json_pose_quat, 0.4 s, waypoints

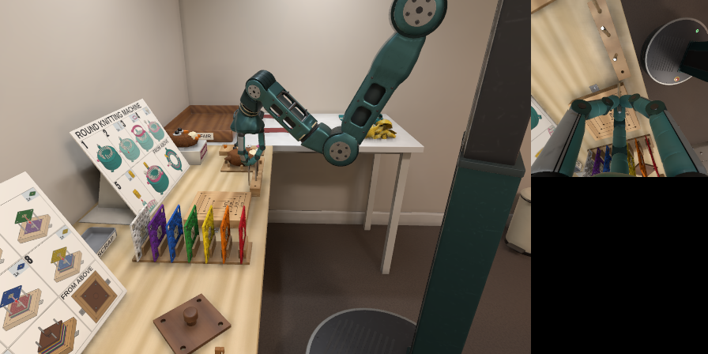R 482 63 128, -1 0 -100, -92 39 1, 1, tips 0 -9 152, 7 4 152, -7 4 152. Base. Camera -50 853 503, 47 -78 -41, -86 -51 -1
{"arm": {"position": [0.482, 0.063, 0.128], "rotation": [0.001, 0.552, -0.834, -0.002], "gripper": 0.001, "thumb": [0.000, -0.009, 0.152], "index": [0.007, 0.004, 0.152], "middle": [-0.007, 0.004, 0.152]}, "base": [0.000, 0.000, 0.000]}

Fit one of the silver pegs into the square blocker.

{"arm": {"position": [0.511, 0.199, 0.126], "rotation": [0.002, 0.552, -0.834, -0.003], "gripper": 0.000, "thumb": [0.000, -0.001, 0.147], "index": [-0.004, -0.002, 0.145], "middle": [0.004, -0.002, 0.145]}}
